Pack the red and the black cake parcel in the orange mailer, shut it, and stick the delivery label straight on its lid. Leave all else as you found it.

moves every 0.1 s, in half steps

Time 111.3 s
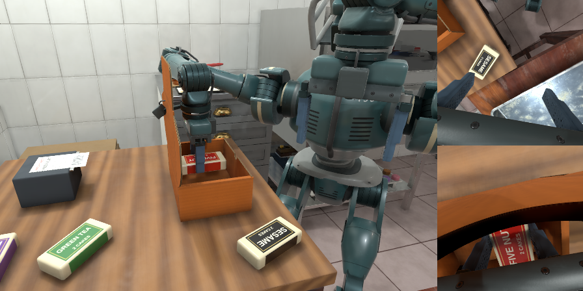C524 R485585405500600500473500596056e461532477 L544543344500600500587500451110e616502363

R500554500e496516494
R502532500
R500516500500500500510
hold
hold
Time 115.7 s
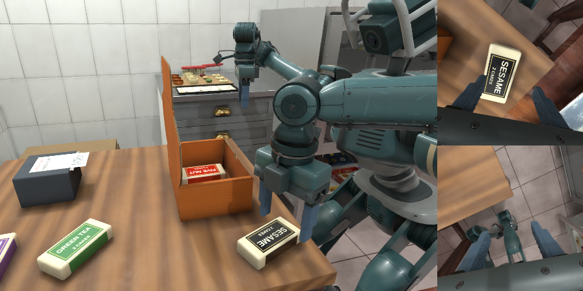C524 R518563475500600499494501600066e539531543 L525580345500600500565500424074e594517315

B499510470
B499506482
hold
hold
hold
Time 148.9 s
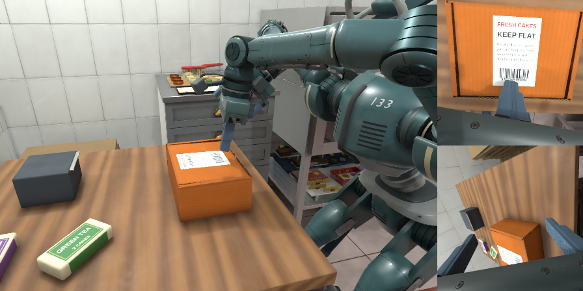C524 R505558444432571480568571520109e545511530 L501567395483598498489500599003e566507347

L560450436500500500540
L571454423500500500540
L575458419500500500540
L573462421500500498540e582494433
L567466430500500498540
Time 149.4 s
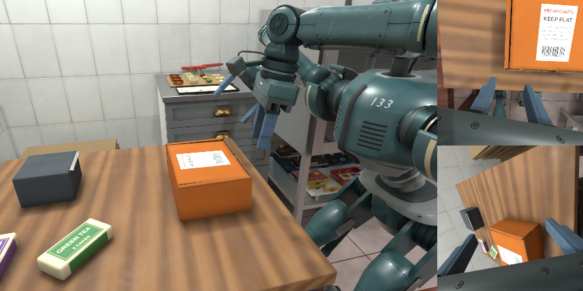C524 R505558444432571480568571520109e545511530 L519555376482598498489500599048e586503328

L550474448498500498540
L532484464498500498533
L516492482
hold
hold
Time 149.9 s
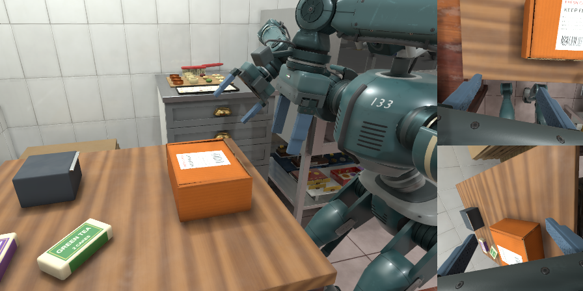C524 R505558444432570480568571520109e545511530 L527551367483599498489500599090e594504322

hold
hold
hold
hold
hold
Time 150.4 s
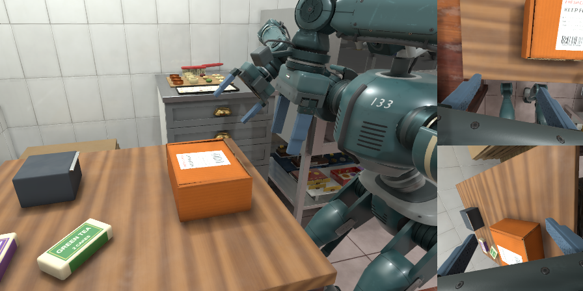C524 R505558444432570480568571520109e545511530 L527551367483599498489500599090e594504322

hold
hold
hold
hold
hold
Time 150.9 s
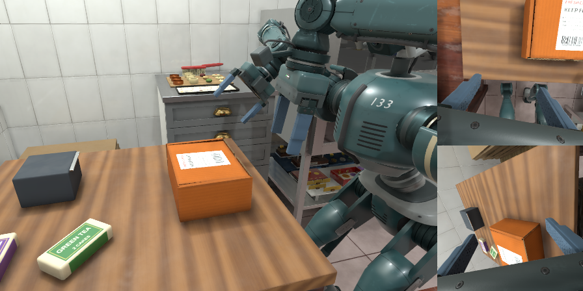C524 R505558444432570480568571520109e545511530 L527551367483599498489500599090e594504322

done
